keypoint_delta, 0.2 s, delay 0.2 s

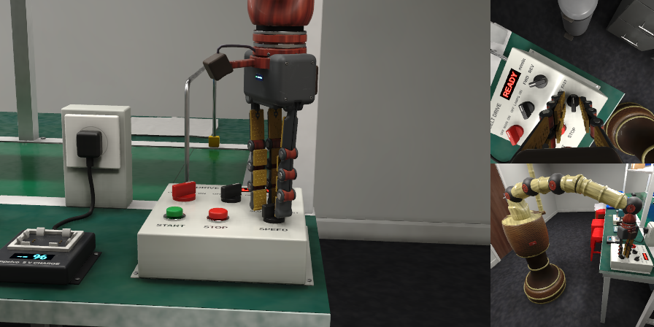R 43 236 783, 1 100 1, 46 0 -89, 28. Camera 1076, 1 24 97, 100 -2 0

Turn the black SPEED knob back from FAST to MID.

R500502500509499481490499518
